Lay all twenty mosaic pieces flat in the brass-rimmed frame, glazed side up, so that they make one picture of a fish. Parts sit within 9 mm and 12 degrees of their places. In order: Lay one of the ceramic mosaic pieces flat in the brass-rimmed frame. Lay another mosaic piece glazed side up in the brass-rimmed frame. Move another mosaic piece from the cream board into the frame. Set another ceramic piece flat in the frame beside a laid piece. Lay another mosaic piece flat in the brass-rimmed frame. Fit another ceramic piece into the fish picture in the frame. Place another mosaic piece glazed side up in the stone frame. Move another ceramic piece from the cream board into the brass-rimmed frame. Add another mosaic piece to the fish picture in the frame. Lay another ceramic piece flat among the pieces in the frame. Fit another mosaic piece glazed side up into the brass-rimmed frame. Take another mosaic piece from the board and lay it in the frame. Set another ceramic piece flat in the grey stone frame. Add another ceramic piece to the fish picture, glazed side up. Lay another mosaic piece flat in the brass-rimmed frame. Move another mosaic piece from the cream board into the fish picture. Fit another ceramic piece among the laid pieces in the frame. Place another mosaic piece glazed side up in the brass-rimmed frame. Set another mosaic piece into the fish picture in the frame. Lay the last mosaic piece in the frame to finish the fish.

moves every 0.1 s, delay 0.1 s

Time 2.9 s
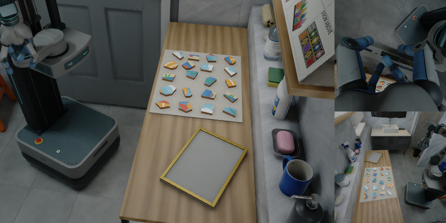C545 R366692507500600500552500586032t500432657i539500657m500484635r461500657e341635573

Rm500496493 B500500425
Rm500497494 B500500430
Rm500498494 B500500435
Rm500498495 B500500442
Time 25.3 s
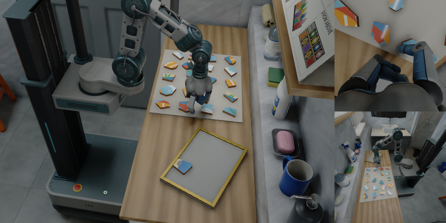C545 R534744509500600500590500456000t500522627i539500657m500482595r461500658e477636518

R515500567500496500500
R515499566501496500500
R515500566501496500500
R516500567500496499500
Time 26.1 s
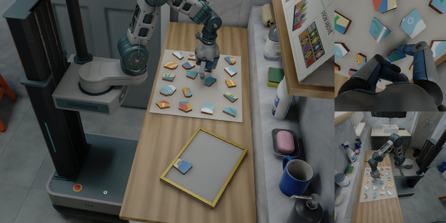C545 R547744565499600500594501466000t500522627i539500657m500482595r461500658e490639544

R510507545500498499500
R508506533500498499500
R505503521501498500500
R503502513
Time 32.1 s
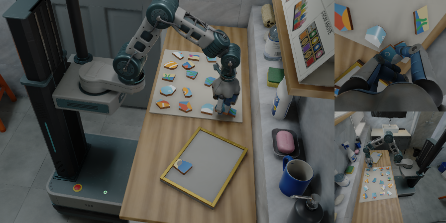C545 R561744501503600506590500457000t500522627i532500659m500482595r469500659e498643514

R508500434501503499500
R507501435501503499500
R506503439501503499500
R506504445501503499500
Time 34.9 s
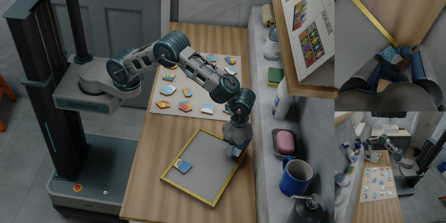C545 R566751454506599508587499450000t500522627i532500659m500482595r469500659e505660484

hold
Ri508500500r492500500
Ri507500499r493500499
hold
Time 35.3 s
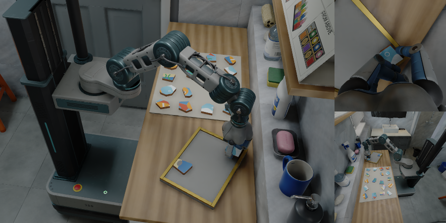C545 R566751454506599508587499450000t500522627i534500659m500482595r466500659e505660484

Ri505500499r495500499
Ri502500500r498500500
Rr499500500
Ri499500500
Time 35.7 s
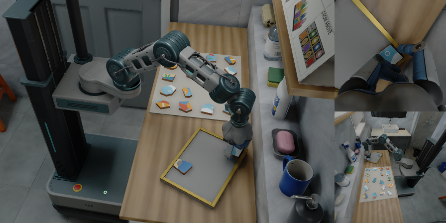C545 R566751454506599508587499450000t500522627i540500658m500482595r461500658e505660484

hold
hold
R500497500
R500494500
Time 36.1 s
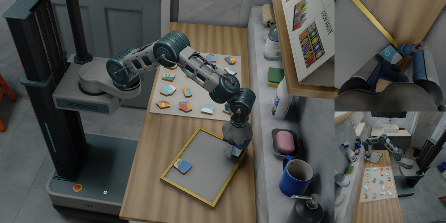C545 R566751454506599508587499450000t500522627i539500658m500482595r461500658e505660484

R500490500
R500489502
R501489509500501500500
R502490519500502501500
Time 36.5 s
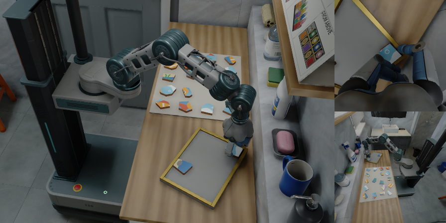C545 R566747455506599508587499450000t500522627i539500658m500482595r461500658e505659484

R504492534500504501500
R506494548500506501500
R506497559499507501500
R507499565499508501500
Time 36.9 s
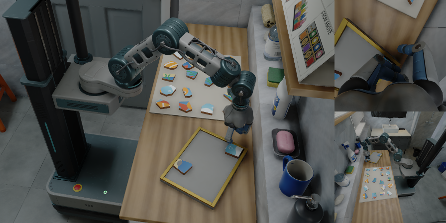C545 R568744471505600508583500444000t500522627i539500658m500482595r461500658e504654493

R507500566499508501500
R507500566499508501500
R507499566499508501500
R507499566499508501500
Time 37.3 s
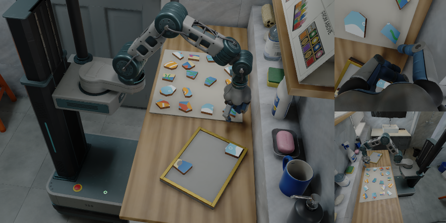C545 R572744498505600505576500435000t500522627i539500658m500482595r461500658e505649510

R507500566499508501500
R507500566499508501500
R507500567499508501500
R507500566499508501500
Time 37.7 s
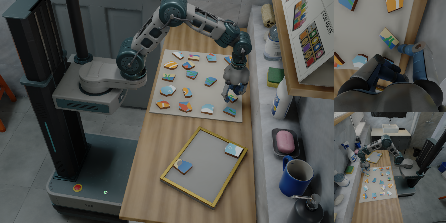C545 R575744526504600503567500426000t500522627i539500658m500482595r461500658e507648526

R507500565500508501500
R507500566500507501500
R507500566499507501500
R507500566499508501500
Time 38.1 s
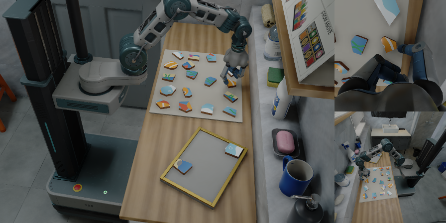C545 R578744554502600502559500419000t500522627i539500658m500482595r461500658e510650541

R507500566500508501500
R507501565500508501500
R507504561500507501500
R506506556500507500500
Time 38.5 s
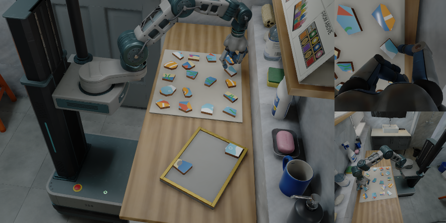C545 R581744582500600501549500413000t500522627i539500658m500482595r461500658e514657558

R505506544500505500500
R504506533500504500500
R503505521500503500500
R502503512
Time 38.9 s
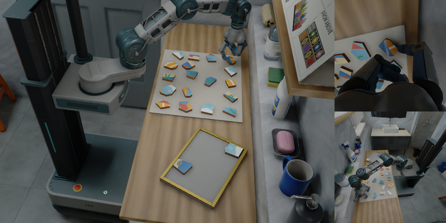C545 R583747599500600500542500409000t500522627i539500658m500482595r461500658e518667570

R501501505
hold
R500499500
hold
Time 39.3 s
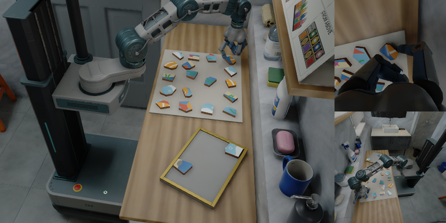C545 R583748601500600500541500409000t500522627i539500658m500482595r461500658e519669572

R500500500
hold
R500500500
hold
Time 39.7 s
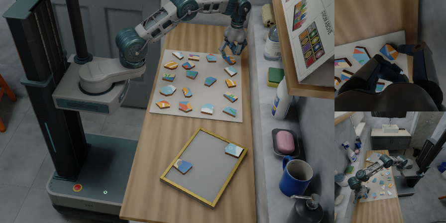C545 R583748601500600500541500409000t500522627i539500658m500482595r461500658e519669572

hold
hold
R500507501
R501515502
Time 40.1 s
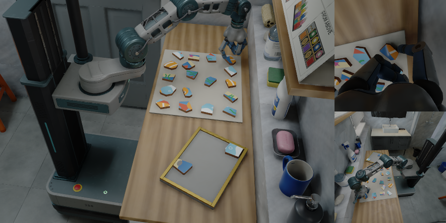C545 R583748601500600500541500409000t500522627i539500658m500482595r461500658e519669572

R500518501
R500515500
R500508500
hold
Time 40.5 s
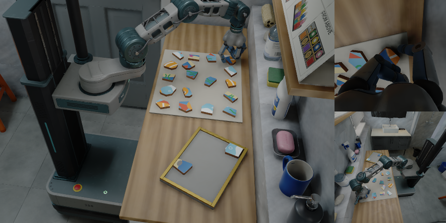C545 R583754602500600500541500409000t500522627i539500658m500482595r461500658e520671573

R500500500
hold
Ri492500500r508500500
Ri494500501r507500501
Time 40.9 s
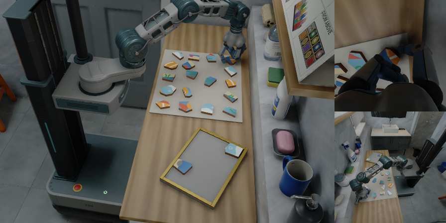C545 R584755602500600500541500409000t500522627i539500658m500482595r461500658e520672573

Ri493500501r507500501
Ri492500500r508500500
Ri491500499r508500499
hold
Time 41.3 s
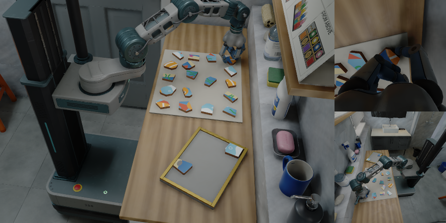C545 R584755602500600500541500409000t500522627i529500659m500482595r471500659e520672573

Ri495500499r506500499
Ri493500498r509500497
Ri491500497r512500496
Ri488500495r513500495
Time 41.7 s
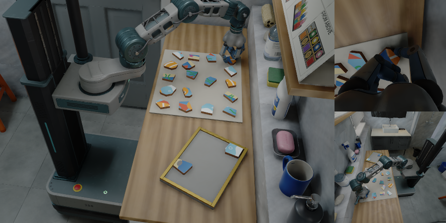C545 R584755602500600500541500409000t500522627i527500659m500482595r473500659e520672573

Ri487500495r513500495
hold
hold
R500495500
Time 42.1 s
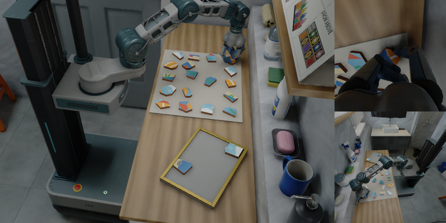C545 R584755602500600500541500409000t500522627i527500659m500482595r474500659e520672573

R500491500
R500486499
R499483498500501500500
R497483491500502500500
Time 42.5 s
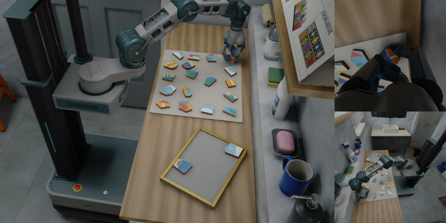C545 R584750602500600500541500409000t500522627i527500659m500482595r474500659e519670573

R494485481500503500500
R490488465500506500500
R485491451500509501500
R481495441500511501500
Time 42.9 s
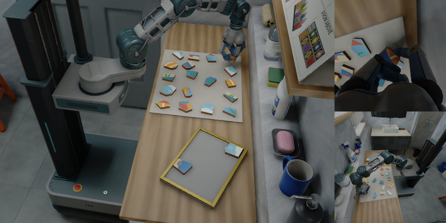C545 R580745591500600500535500406000t500522627i527500659m500482595r474500659e516662568

R480498436500511500500
R479500434500512500500
R478500433499512501500e483480462
R478500433499512501500
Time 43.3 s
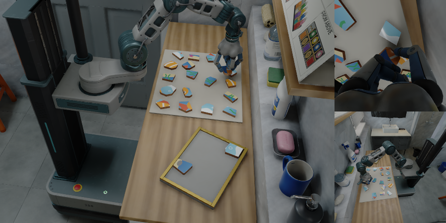C545 R572744564501600500519500402000t500522627i527500659m500482595r474500659e508650553

R479500433500512501500
R479500434500512501500
R479500434500512501500
R479499434499512501500
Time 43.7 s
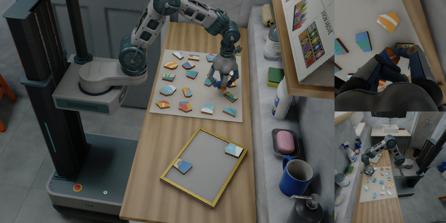C545 R562744536500600500501500400000t500522627i527500659m500482595r474500659e501643538

R479499434499512500500
R479500434500512500500
R480500433500512500500
R480500434500512501500
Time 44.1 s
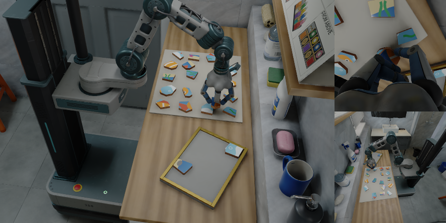C545 R553744509500600500484500401000t500522627i527500659m500482595r474500659e494641525

R479500435499512501500
R479500434499512500500
R480501434500511500500
R481503438500511500500
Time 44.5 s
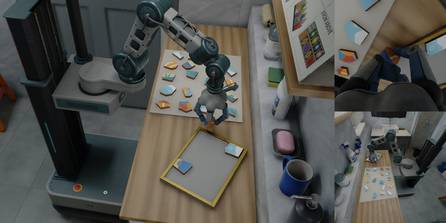C545 R544744481500600500467500406000t500522627i527500659m500482595r474500659e491641512

R482506444499510500500
R486506455499508500500
R489505466500506500500
R493504479500504500500
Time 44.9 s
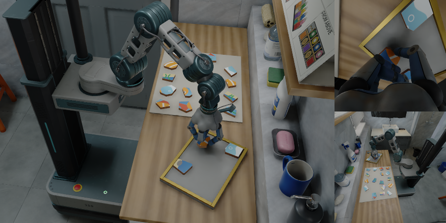C545 R537747459500600500455500411000t500522627i527500659m500482595r474500659e490643499

R496503488499502500500
R499501495499501500500
R500500498
hold
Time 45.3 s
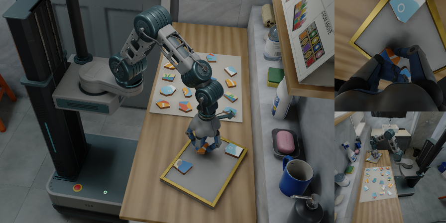C545 R536748454500600500452500412000t500522627i527500659m500482595r474500659e490644495

hold
hold
hold
hold
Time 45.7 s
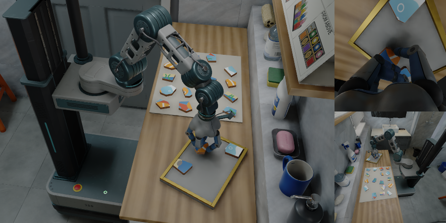C545 R536748454500600500452500412000t500522627i527500659m500482595r474500659e490644495

hold
hold
R501501500
R502502500
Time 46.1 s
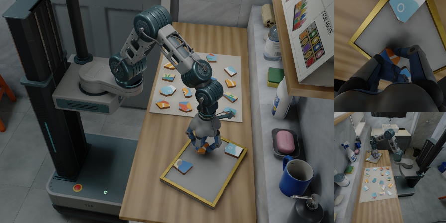C545 R536748454500600500452500412000t500522627i527500659m500482595r474500659e490644495

R502503500
R501503500
R500505500
R500508500
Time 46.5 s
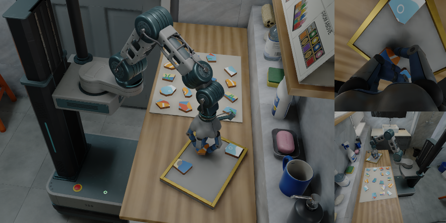C545 R536749454500600500452500412000t500522627i527500659m500482595r474500659e491645494

R500509500
R500507500
R500504500
hold
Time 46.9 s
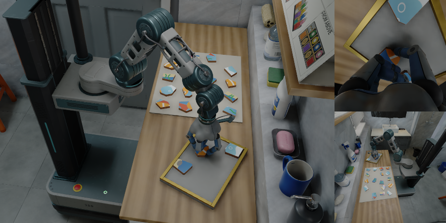C545 R536752454500600500452500412000t500522627i527500659m500482595r474500659e492646493

hold
hold
Ri506500499r494500499
hold
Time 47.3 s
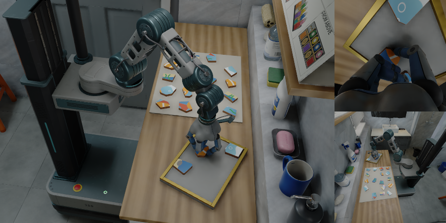C545 R537752454500600500452500412000t500522627i527500659m500482595r474500659e492646493

hold
Ri507500500r493500500
Ri508500500r492500500
Ri508500500r492500500
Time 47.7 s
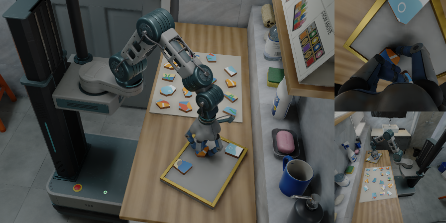C545 R537752454500600500452500412000t500522627i534500658m500482595r466500658e492646493

Ri507500500r492500500
Rr495500500
hold
hold
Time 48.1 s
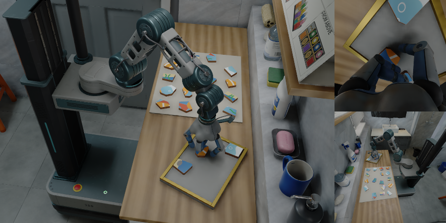C545 R537752454500600500452500412000t500522627i542500658m500482595r458500658e492646493

R500497500
R500493500
R499489500
R498487499500501500500
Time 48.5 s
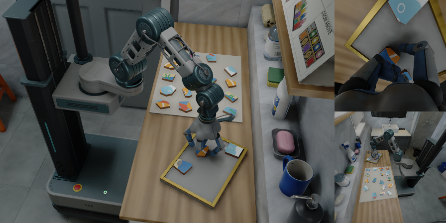C545 R536751454500600500452500412000t500522627i543500658m500482595r457500658e492645494

R494486494500502500500
R487488487500504500500
R477491476500507500500
R467494468500510500500
